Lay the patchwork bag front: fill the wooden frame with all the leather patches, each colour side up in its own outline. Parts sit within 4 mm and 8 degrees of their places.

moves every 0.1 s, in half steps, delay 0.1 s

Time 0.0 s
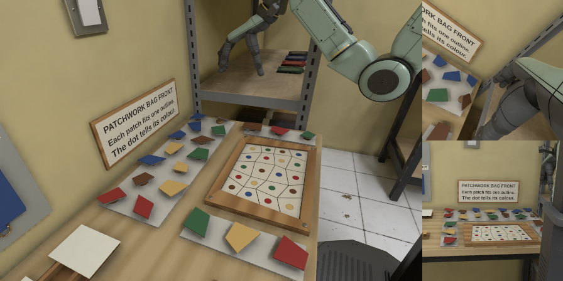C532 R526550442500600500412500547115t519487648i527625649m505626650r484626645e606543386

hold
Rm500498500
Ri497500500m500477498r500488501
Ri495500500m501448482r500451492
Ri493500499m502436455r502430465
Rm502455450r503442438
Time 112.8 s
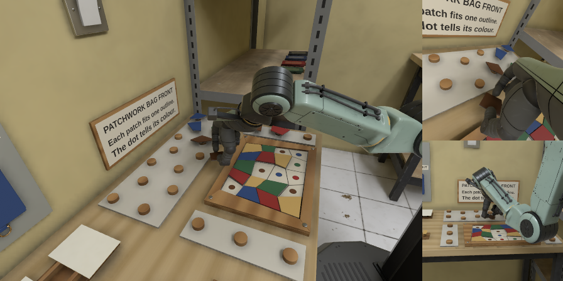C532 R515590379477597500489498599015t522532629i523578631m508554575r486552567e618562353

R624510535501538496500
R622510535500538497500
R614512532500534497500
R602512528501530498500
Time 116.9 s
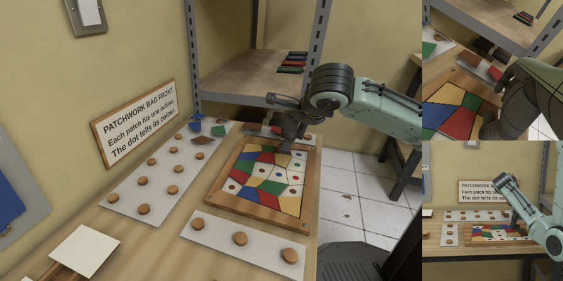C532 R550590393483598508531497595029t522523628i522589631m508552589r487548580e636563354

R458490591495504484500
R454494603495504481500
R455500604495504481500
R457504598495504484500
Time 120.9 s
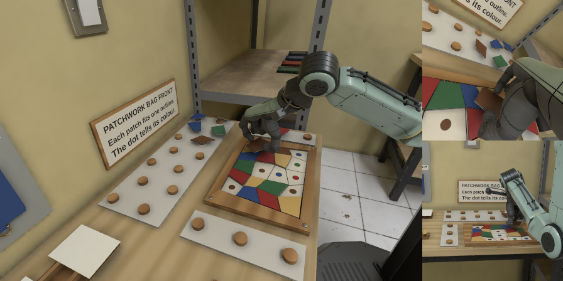C532 R534591381502600506424498566024t523526629i522585631m508554576r487552568e638563354

R496514416496434502500
R496516439496452502500
R497516465497472500500
R499512484497488500500
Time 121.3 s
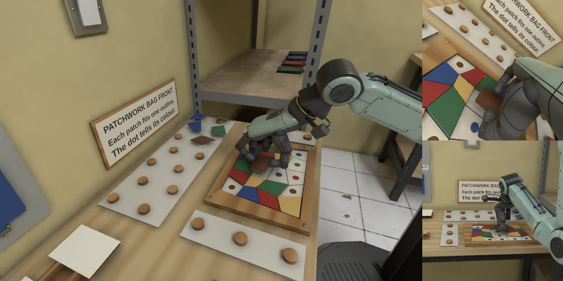C532 R533594370500600505408498540024t523526629i522585631m508554576r487552568e644562353

hold
R500500500
hold
hold
R498502499
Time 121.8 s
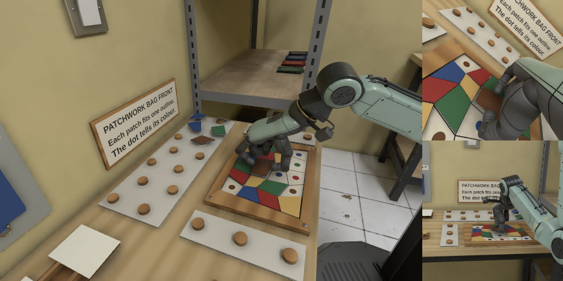C532 R533595369500600504408498539024t523526629i522585631m508554576r487552568e645562353

R500504497499500502500
R501506498
R503504500t499508498
hold
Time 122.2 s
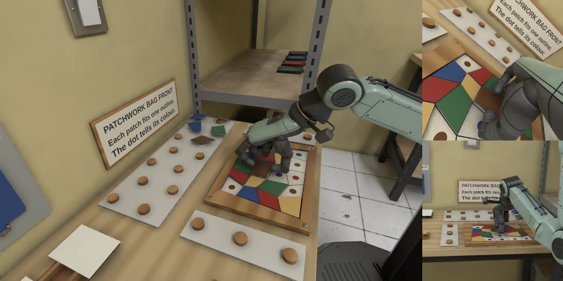C532 R533596369499600504408498539024t523526629i522585631m508554576r487552568e646562353

hold
Rt500506498i501493498
Rt500502499i500498499
R500500500t501500500i500501500
Rt500499500
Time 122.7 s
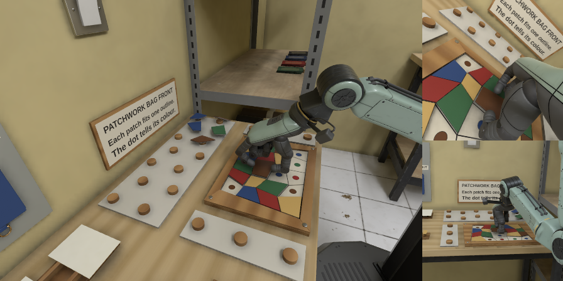C532 R533596369499600504408498539024t522526629i522585631m508554576r487552568e646562353

Rt500498500i500501500
Rt500497500i500503500m500499504r500498503
Rt499497500i499504500m500499508r500497507
Rm500498509r500497508
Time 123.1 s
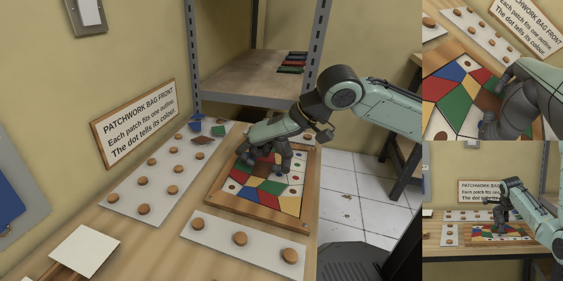C532 R533596369499600504408498539028t522524629i522588631m508553578r487551569e646562353

Rt500499500m500500507r500499507
Rm500500505r500500505
Rm500501504r500500503
R500496500
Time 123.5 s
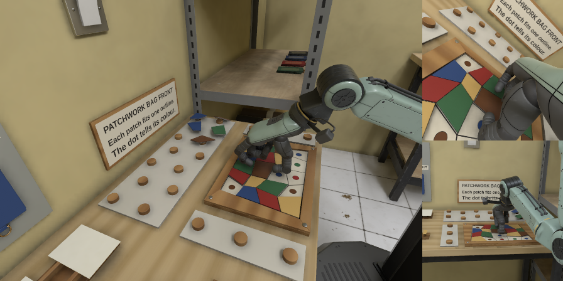C532 R533596369499600504408498539030t522522629i522590631m508552588r487549578e646562353

R500490500r500500501
R500486500
R500482500
R500474500
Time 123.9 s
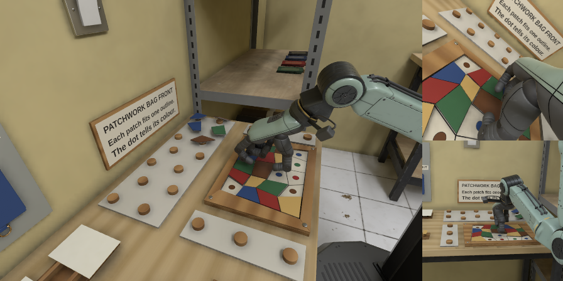C532 R533593369499600504408498539030t522522629i522590631m508553589r487549579e645562353

R500468500
R500472500
R500480500
R500488500
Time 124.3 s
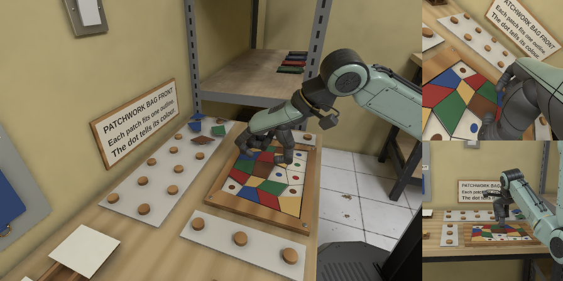C532 R533587369499600504408498539030t522522629i522590631m508553589r487549580e643563353

hold
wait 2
Rt500500501i500501502
Rt500495509i498508511
Rt502482517i498521517
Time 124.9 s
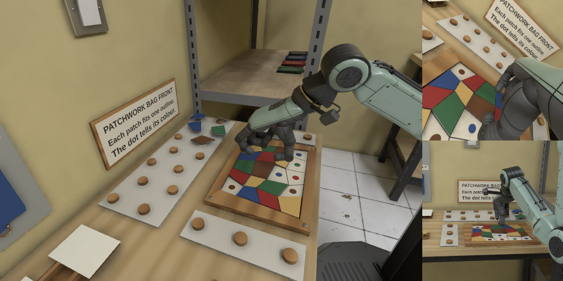C532 R533586369499600504408498539033t522521632i521593635m508553589r487549580e643563353

Rt501471516i498527514
Rt499473509i500521506
Rt497483501
Rt497493499i501505499
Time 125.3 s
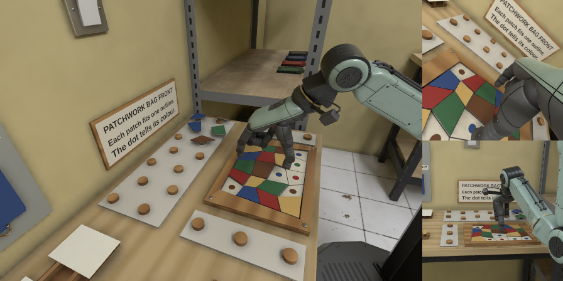C532 R533586369499600504408498539077t522491648i519622649m508553589r487549580e643563353

hold
hold
hold
R494494511501506498500t499508501i499496501
R487488523501514498500t499512501i499493501
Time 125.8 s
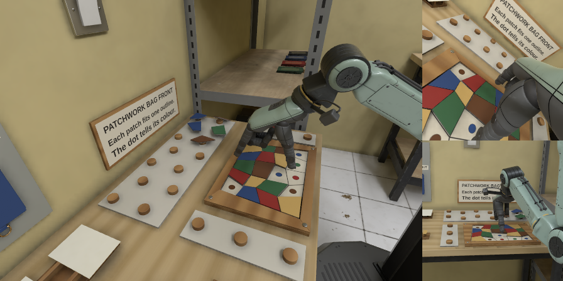C532 R533586369499600504408498539082t520487648i520625648m508553589r487549580e641563353

R475488546504528498500t500513501i500491501
R463492568505540496500t500511500i500491500
R455492581506550495500t500510500i500490500
R450494591508554493500t500511500i500490500
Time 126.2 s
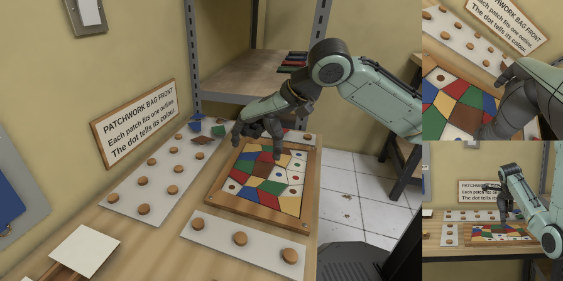C532 R527584381503600506420499560060t520504649i519612650m508553589r487549580e627563355

R451498593506556492500t500506500i500490500
R449500592506556492500t500504500i500494500
R449502592506556492500t500503500i500494500
R450504591506554492500t500502500i500497500
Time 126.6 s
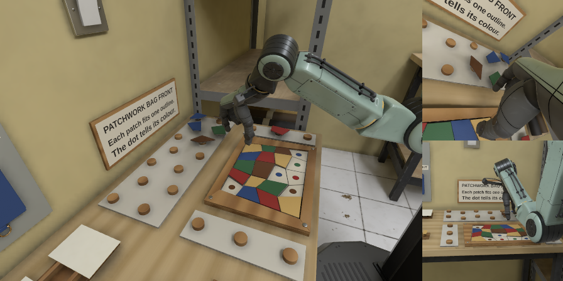C532 R516584401511599507452500588047t520512649i519602650m508553590r487549580e604558360

R454506586505550494500t500507500i501492500m500500497r500500498
R460508578505546494500t500501500i500499500m500499500r500499500
R472510556504534495500m500500501r500500501
R482512534502520497500
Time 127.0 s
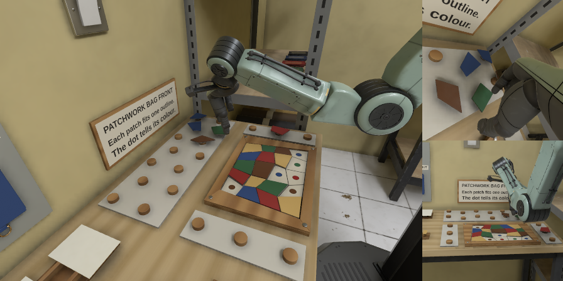C532 R508585419519598503487499599040t520516649i520596650m508552589r487548579e585549367

R492510514
R498504503502502501500
R500500500
hold
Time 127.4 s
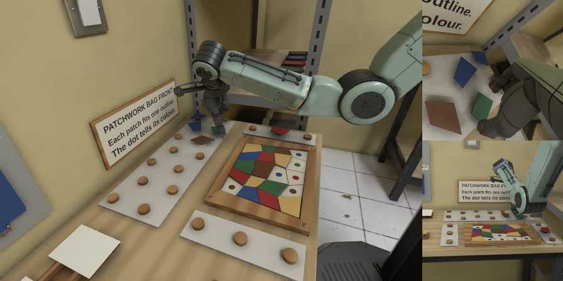C532 R506587421520598503493499600042t520514649i519598650m508553590r487549580e582548368

hold
R500508500
R500516497
R500518497
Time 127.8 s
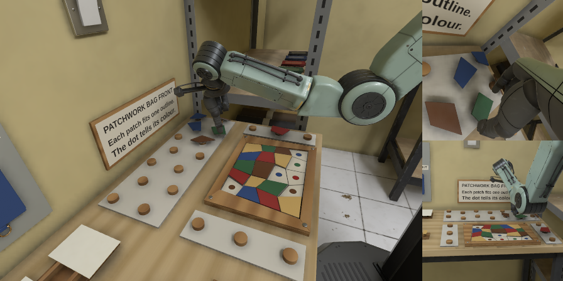C532 R506588421520598503493498600042t520514649i519598650m508553590r487549580e583548368

R500516497
R500514500
R500512500
R500508500
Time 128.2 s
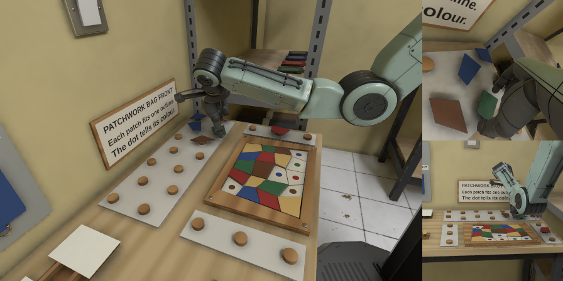C532 R506592421520598503493498600042t520514649i519598650m508553590r487549580e583548368

R500506500t500501500i500498500
Rt500505500i500495500
Ri500495500
Rt500505500i500495500
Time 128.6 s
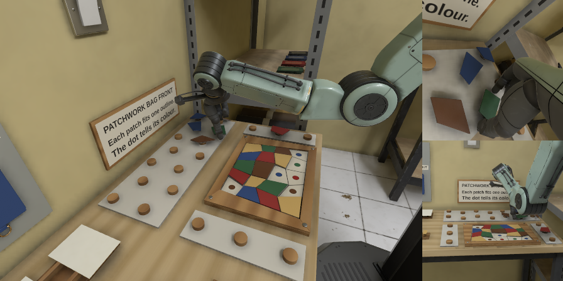C532 R506593421520598503492498600038t520517649i519595650m508553590r487549580e583548367

Rt500504500i500496500
Rt500504500
Ri500496500m500500499r500500499
Rt500508499i501492499m500500496r500500496
Rt501512498i502487498
R500494500m500500496r500500496
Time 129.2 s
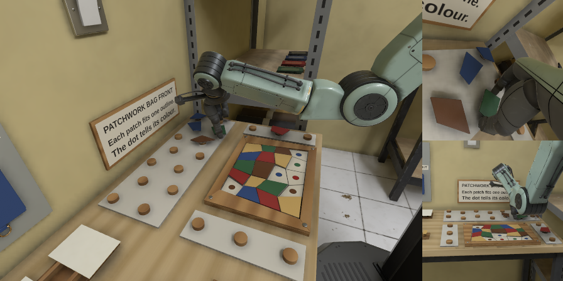C532 R506593421520598503493498600033t519520649i519591650m508553587r487549577e583548367

R500488500t501513498i501486498m500500496r500500497
R500480500i501487498m500500496r500500497
R501474498m500500496r500500497
R505476496500492500500m500500496r500501497
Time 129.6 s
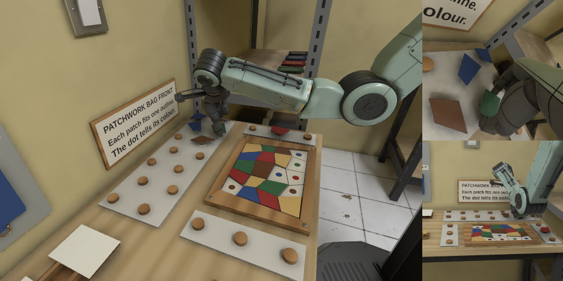C532 R506590421519598503493498600032t520521649i519591650m508553582r487549573e583548368

R512484491500484500500
R526492480500468500500m500500497r500501497
R537494465500452500500
R546494457500438500500m500501497r500501497
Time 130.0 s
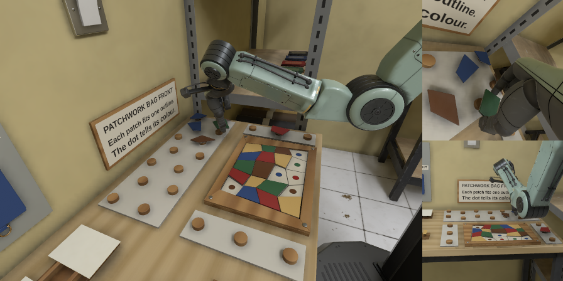C532 R511586417518598508469498595032t520521649i519591650m508553578r487550569e594554364

R551496453500430500500
R554498453500428500500
R552498452500430500500
R553500450498428499500
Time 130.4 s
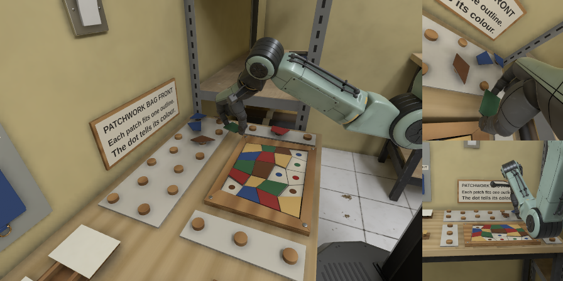C532 R520585408513598516429498571033t520521649i519591650m508554576r487551568e617561359

R553502450498428499500
R554502453499430502500
R553502455497430500500
R550504455498430499500
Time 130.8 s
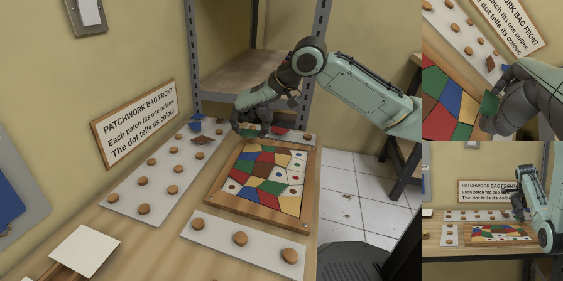C532 R532585398503598520403498524033t520521649i519591650m508554576r487551568e635563354

R550506455498432499500
R551508453498432499500
R553508455498428499500
R553508455497428498500
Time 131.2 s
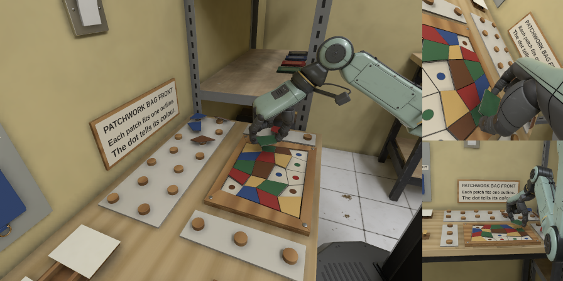C532 R542586387492598520404498472033t520521649i519591650m508554576r487551568e643562349

R553508455497428498500
R550510455497430498500
R547512458497434498500
R537514468497450498500
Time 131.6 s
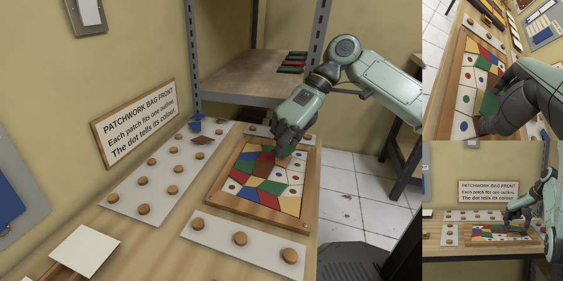C532 R553588377483598513432498427032t520521649i519591650m508554576r487551568e643562347

R523514480498468496500
R512510491500482497500
hold
hold
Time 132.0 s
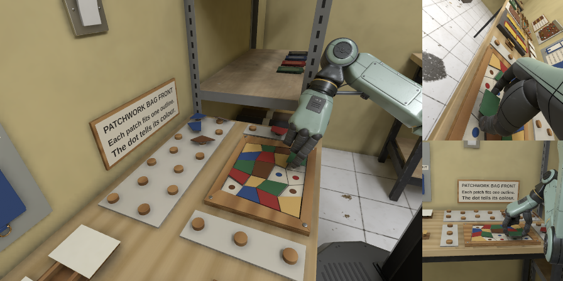C532 R558590373481598509450499414032t520521649i519591650m508554576r487551568e643562347

R500502500
R501504498498502499500
R501506498500502497500
R501508498
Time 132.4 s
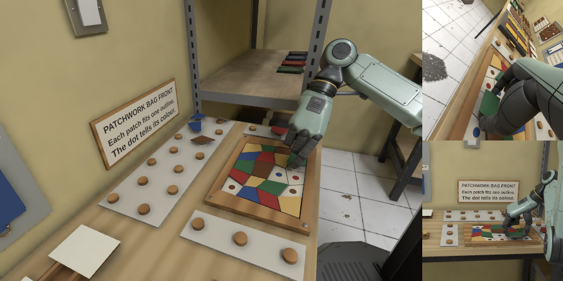C532 R558590373482598509449498414032t520521649i519591650m508554576r487551568e643562347

R501508498
R503506500
R503504500
hold
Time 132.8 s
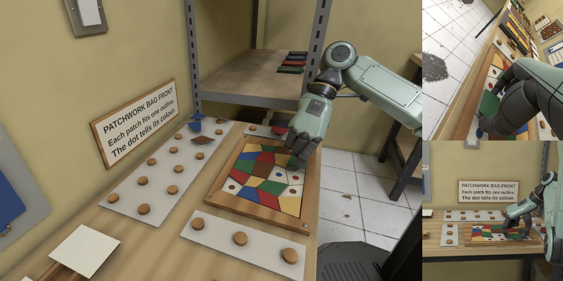C532 R558592373483598509449499414032t520521649i519591650m508554576r487551568e644562347

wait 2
Rt501507499i501493499
Rt500499500i500499500
Ri500501500
hold
Rt500499500i500501500
Ri500501500
Rt500495500i500505500m500500501r500500501
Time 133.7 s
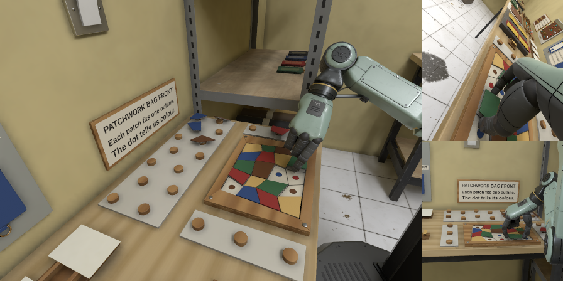C532 R558592373483598509449499414036t520518649i519593650m508554576r487551568e644562347

Rt500496500i500505500m500499506r500498506
Rm500498509r500497507
Rm500498509r500498508
R500498500m500500507r500500506
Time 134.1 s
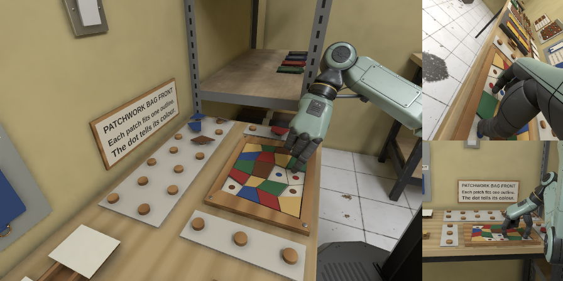C532 R558592373483598509449499414041t520514649i519597650m508552583r487548574e644562347

R500494500m500501505
R500486500r500500502
R500476500r500500501
R496474505501504498500t500504500i500496500r500500501
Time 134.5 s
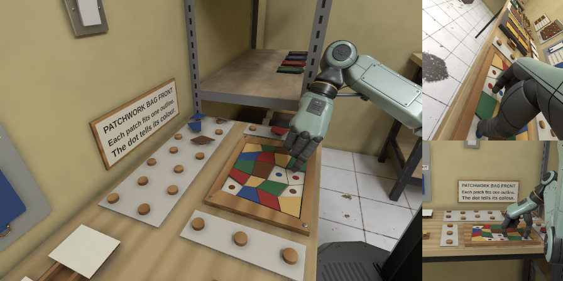C532 R558590373483598509449499414042t520514649i519597650m508553589r487548579e643562347

R489478511501512498500t500505500i500495500
R478484529503524500500t500505500i500495500
R462486549507540500500t500501500i500499500
R450488565510552500500t500504500i501495500m500500499r500500499
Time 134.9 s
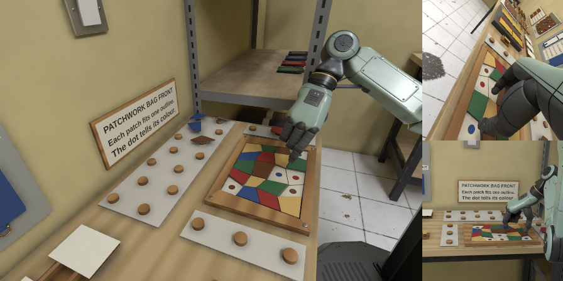C532 R555585378485598513437501422035t520519649i519593650m508553589r487548580e640563350

R443490575510560500500t500501500i500499500m500500501r500500501
R440492578511562499500t500501500i500499500r500500501
R439490579512562497500i500501500m500500501
R439492579512564497500
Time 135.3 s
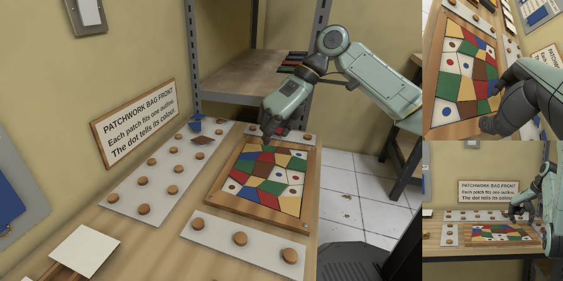C532 R543583394496597525410507457033t520520649i520591650m508553590r487548580e632563355

R439494579512564497500
R438496581512564494500
R438498581510562493500
R438500581509562492500
